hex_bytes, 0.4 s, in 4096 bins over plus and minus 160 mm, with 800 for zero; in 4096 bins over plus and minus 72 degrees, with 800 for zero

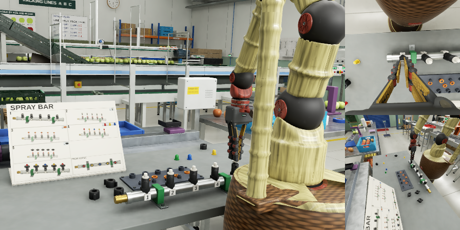R 246 361 1231, 0 100 0, -87 0 -49, 10. Base. Camera 1337, 1 18 98, 100 -4 0

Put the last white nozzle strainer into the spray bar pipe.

7FC800858800800800F33800800800
